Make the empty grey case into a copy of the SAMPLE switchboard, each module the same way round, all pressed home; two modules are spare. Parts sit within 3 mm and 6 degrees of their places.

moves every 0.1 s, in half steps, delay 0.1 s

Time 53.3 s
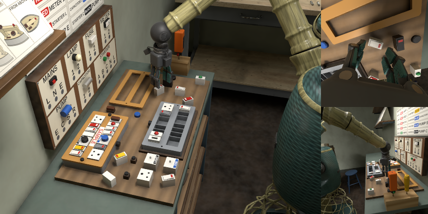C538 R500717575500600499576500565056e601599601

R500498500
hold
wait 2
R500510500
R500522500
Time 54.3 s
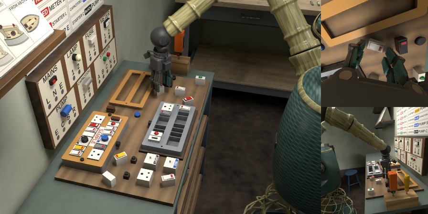C538 R500723575500600500576500565056e598601600

R502508499e495506504
R500504500e497504503
Re498502501
hold
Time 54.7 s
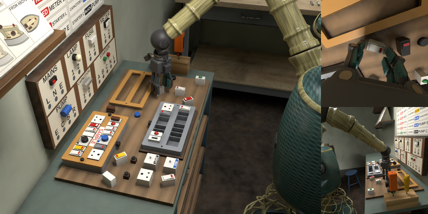C538 R500725575500600500576500565056e597601601

R501500497500502500474
hold
hold
hold
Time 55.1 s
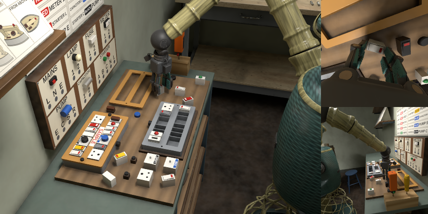C538 R500725575500600500577500564043e597601600

hold
hold
R499490498500498500500
R499478496500496500500
R499460485502486499500e515492501
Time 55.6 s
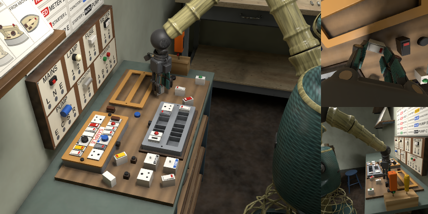C538 R500723574500600500576500565043e598601600

R500444470502474499500e518492504
R500438453500460500500
R498440439500446500500
R497456429500436500500
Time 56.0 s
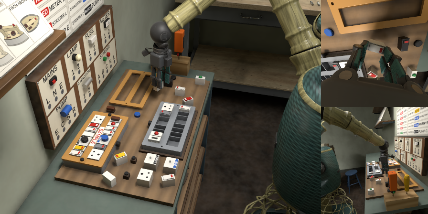C538 R500711565500600500554500584043e601599600

R497472422500430500500e486514507
R498488422499428498500
R499496423497430499500
R498498422498428501500e469522503
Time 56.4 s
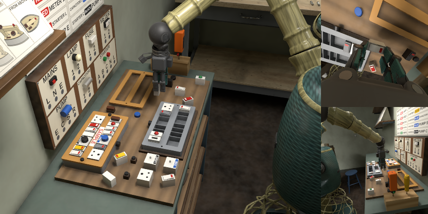C538 R500707549501600501504499600043e597602601

R498498420498428501500e466522500
R498500422500428500500e462522495
R498500420500430500500e461522493
R498500420498430501500
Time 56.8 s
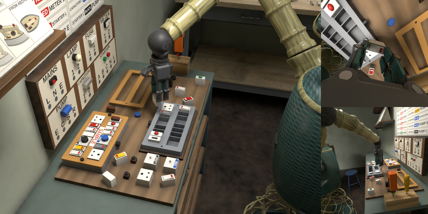C538 R499707532500600501452499588043e589606599

R498500422497428499500
R499500423498428501500
R499502423500432500500e456522484
R499506434500440500500e456524486
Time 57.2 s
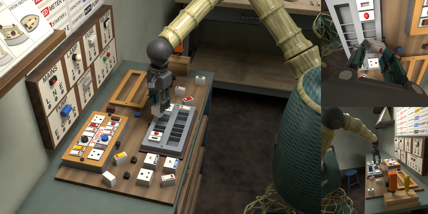C538 R499707517500600500417500556043e582609596

R497514448498452501500e463522488
R499526464498468501500e471520492
R501534480498482501500e477520496
R501532491e485516499
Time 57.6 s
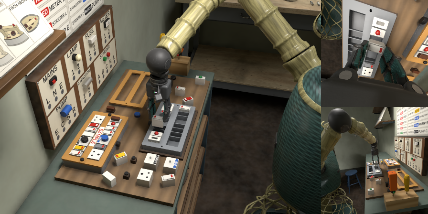C538 R499711507500600500404500528043e574614593

R501526497500498500500
R501514497
hold
R500500500
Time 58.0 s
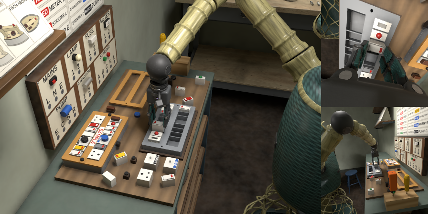C538 R499716506500600500403500526043e571616593

hold
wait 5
R501502497
R501504497
R499506498
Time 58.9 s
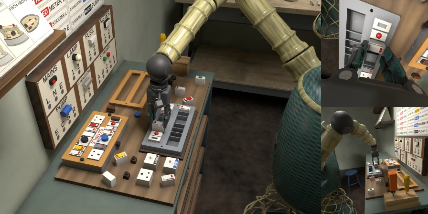C538 R499716506500600500403500526043e571616593

R500508500
R500510500
R502510499
R502512499
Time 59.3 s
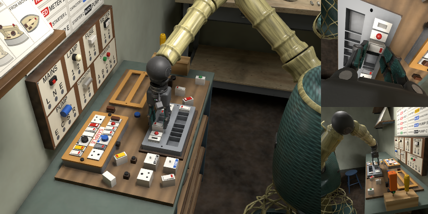C538 R499718506500600500403500526043e570616593

R502512499
R502510499
R502510499
R502510499
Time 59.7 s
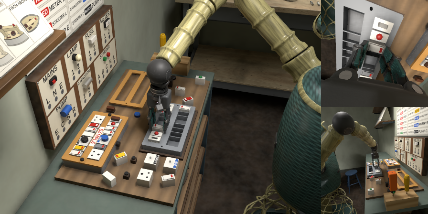C538 R499720506500600500404500526043e570617592

R502512499
R502512499
R502510499
hold
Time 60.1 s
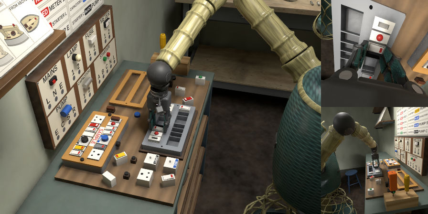C538 R499723506500600500404500526043e569618592

hold
R502502499500500500510
R502500499500500500509
hold
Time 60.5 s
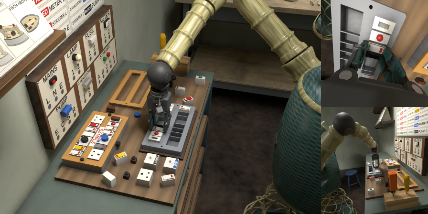C538 R499723506500600500404500526048e569618592

hold
hold
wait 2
R500490500
R500480500e505500507
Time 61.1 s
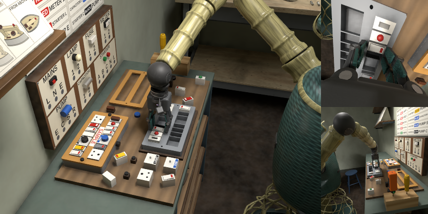C538 R499722506500600500404500526052e569617592

R500466500
R501458504500500500504
R507464519
R513476540
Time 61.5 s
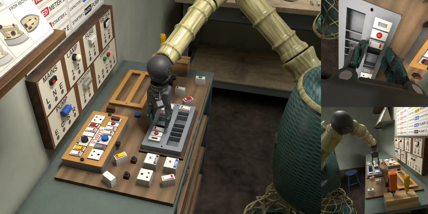C538 R499715507500600500404500526055e571616593

R521490569e544508554
R529496589e557514573
R535498606e570516579
R538498614e579518579
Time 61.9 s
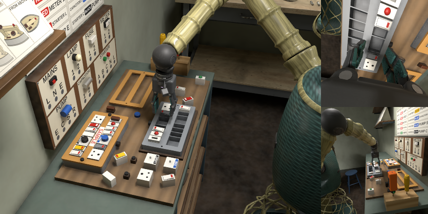C538 R505713523500600500403500526056e581617604

R539500616e581526579
R540500618e584528575
R540500618e586532570
R540500618e588536565
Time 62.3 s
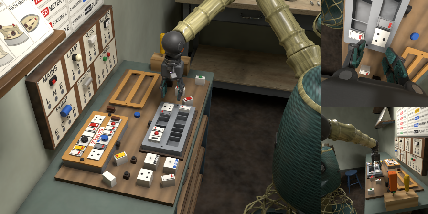C538 R513713548500600499404500526056e599622622

R538500612e584538560
R533502605e576536550
R527508584e559532538
R520514559e540526526
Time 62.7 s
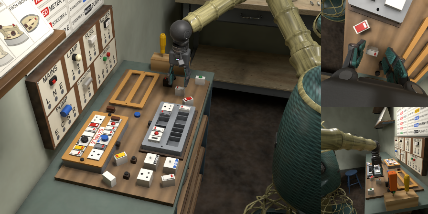C538 R521713572499600499404500526056e618630635

R511514534e520516514
R504514516
R501508504
hold
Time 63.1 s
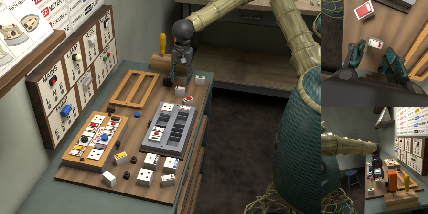C538 R523717579500600500403500526056e624635639

hold
R499500498
hold
R500500500
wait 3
R499512498
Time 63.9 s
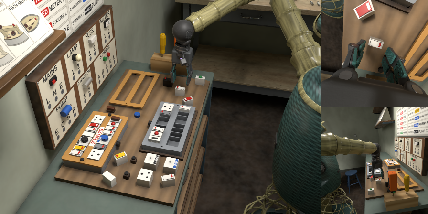C538 R523717579500600500404500526056e624635639

R501524497
R501532497
R501532497500498500500
R499526498
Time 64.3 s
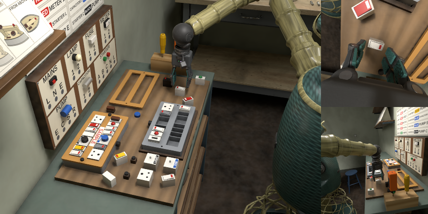C538 R523721578500600500404500526056e623635640

R499516498
R500508500
hold
hold
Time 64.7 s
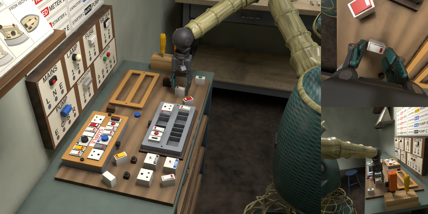C538 R523725578500600500403500525056e621636640

R499500498500500500474
hold
hold
hold
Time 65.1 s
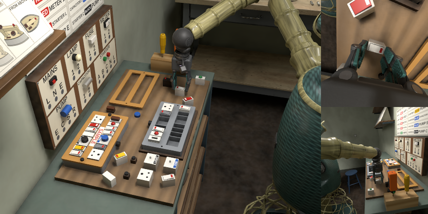C538 R523726578500600500403500525043e621637640

hold
hold
R499490498e501502502
R499478496e502498499
R496460482e497484491
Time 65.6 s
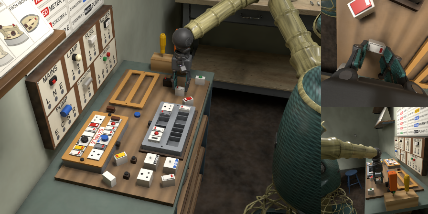C538 R523724578500600500403500525043e622636640

R489444464e486470480
R478436436e465454464
R470440413e446448452
R465454396e431448440
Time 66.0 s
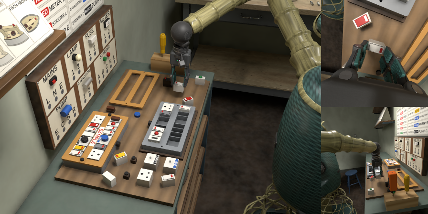C538 R520714571500600500403500525043e618631636

R462470386e422454435
R460486382e417460431
R460494381e416466429
R460498381e416472425
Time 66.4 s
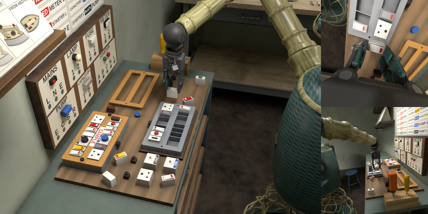C538 R511707544500600501403500525043e597618617

R461500384e420478423
R463500396e428484429
R469502411e440488437
R478508436498502501500e458496456
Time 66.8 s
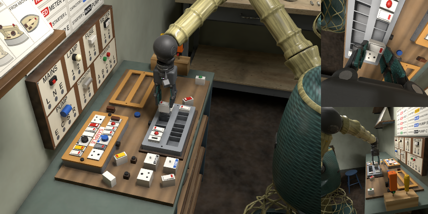C538 R504707523501600501403500525043e584614605

R486514458
R493524481
R498534494
R499534498
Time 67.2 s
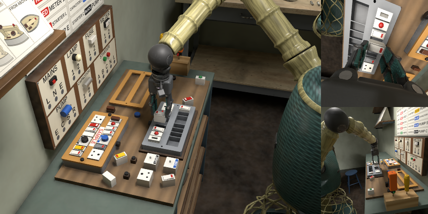C538 R501710513500600500403500526043e577614597

R500526500
R500512500
R500504500
hold
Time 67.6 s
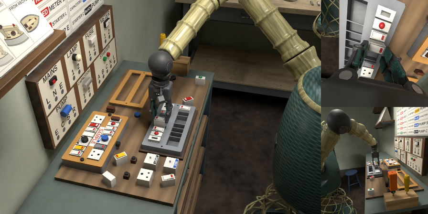C538 R500716513500600500403500526043e575615597

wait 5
R502502499
R502504499
R502506499
R500510500e496508506
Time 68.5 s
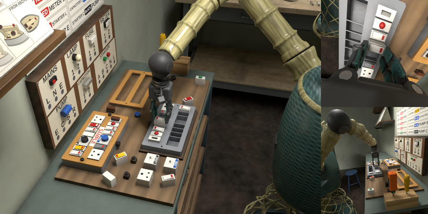C538 R501716513500600500403500526043e575615597

R500512500
R500512500
R502510499
R502510499
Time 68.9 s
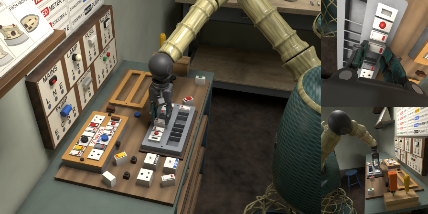C538 R501718513500600500403500526043e574617597

R502512499
R502512499
R502512499
R502512499
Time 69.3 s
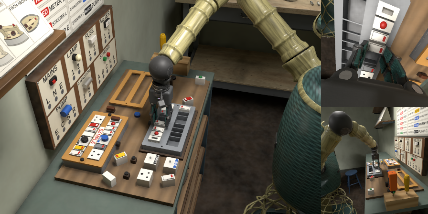C538 R501721513500600500403500526043e573617597

R502512499
R502510499
hold
hold
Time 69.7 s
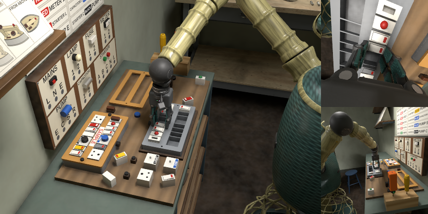C538 R501723513500600500404500526043e572618597

R500500500500500500500
hold
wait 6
R500500500500500500510
R500500500500500500509
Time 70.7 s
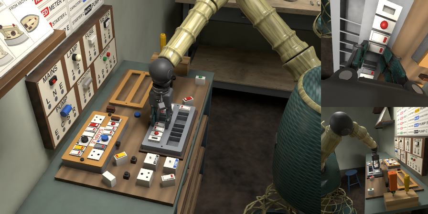C538 R501723513500600500404500526044e572618597

hold
hold
R501500497
hold
hold
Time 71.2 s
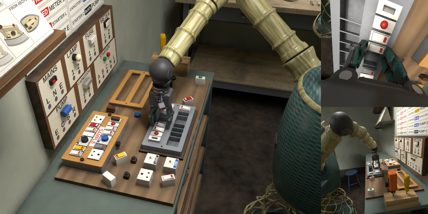C538 R501723513500600500404500526052e572618597

R500490500
R500480500
R499466498
R502458493502500499504
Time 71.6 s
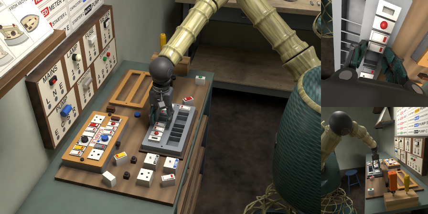C538 R501720513500600500403500526052e574616597

R505464479
R508476459e492490478
R512490429
R516496406
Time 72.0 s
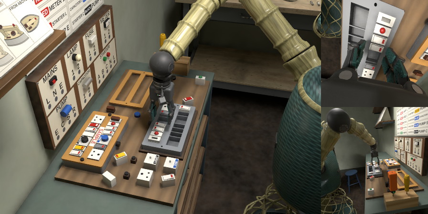C538 R502714508500600501403500526056e574614594

R518498389e464482426
R522498381e462486420
R522502383e462486416
R520500388
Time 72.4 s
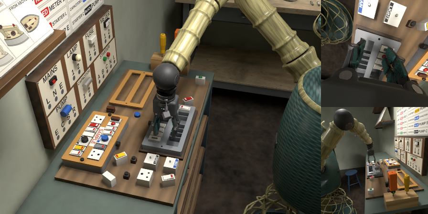C538 R506714486500600501403500526056e567610578

R517506402497498499500
R514512424
R509516456498500501500
R504512477
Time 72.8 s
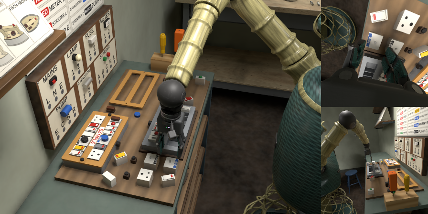C538 R509715465501600501403500525056e560608561

R501506491
R499504498
R500502500
Re496508508
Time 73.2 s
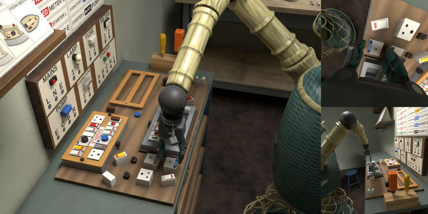C538 R510717462500600501403500526056e559608558

hold
hold
hold
hold
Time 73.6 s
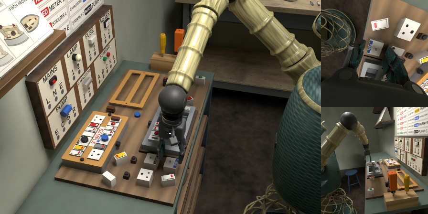C538 R510717462500600500403500526056e559609559

R500512500
R498524501
R498532501
R500532500
